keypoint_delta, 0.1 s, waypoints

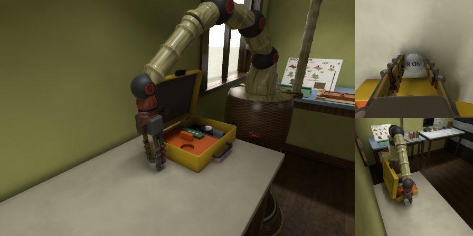R -95 414 611, 5 100 6, -77 1 64, 50. Base. Camera 454, -1 38 92, 100 2 0

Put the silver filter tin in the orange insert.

R509468499492501506506500494 B500500500
